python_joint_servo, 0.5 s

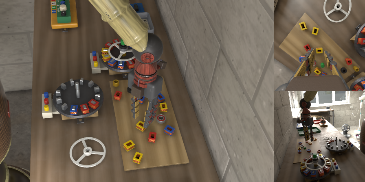R joints 17 29 34 81 0 36 123, 613 -175 64, 0 0 -100, -64 77 0, 37. Torso joints 258. Camera 356 -916 984, 21 66 -72, 96 -26 4
arm.servo_j([0.296, 0.498, 0.594, 1.414, 0.007, 0.631, 2.144])
arm.gripper.move(0.037)
torso.move(0.258)

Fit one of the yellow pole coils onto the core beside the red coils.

arm.servo_j([0.297, 0.546, 0.611, 1.391, 0.008, 0.591, 2.142])
arm.gripper.move(0.022)
